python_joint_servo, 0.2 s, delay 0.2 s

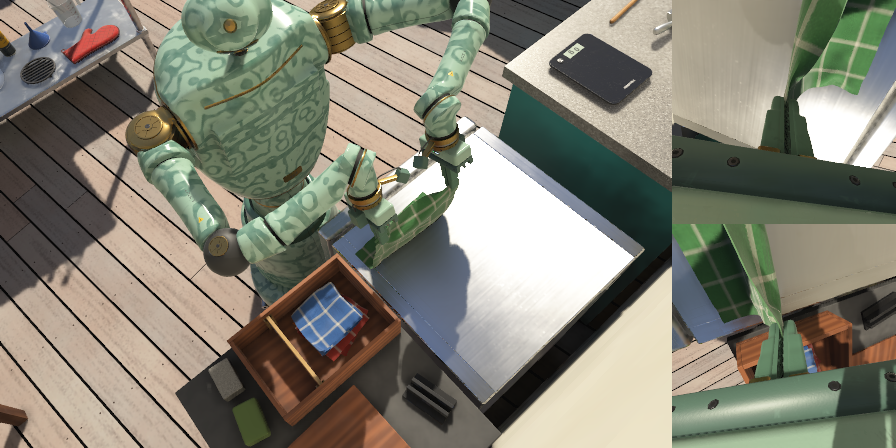R joints 93 10 -78 97 111 -124 35, 497 13 171, 31 1 -95, 95 1 31, 2. L joints 119 51 -108 117 110 -89 4, 496 223 171, 30 1 -95, -95 0 -30, 2. Torso joints 307. Base. Camera 901 -306 1177, -43 23 -87, 62 77 -10
right.servo_j([1.621, 0.175, -1.356, 1.695, 1.937, -2.163, 0.617])
right.gripper.move(0.002)
left.servo_j([2.072, 0.885, -1.891, 2.047, 1.924, -1.562, 0.064])
left.gripper.move(0.002)
torso.move(0.307)
base.move(0.000, 0.000, 0.000)

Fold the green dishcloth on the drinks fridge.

right.servo_j([1.530, 0.141, -1.325, 1.542, 1.786, -2.101, 0.444])
right.gripper.move(0.004)
left.servo_j([1.965, 0.823, -1.878, 1.889, 1.855, -1.489, -0.040])
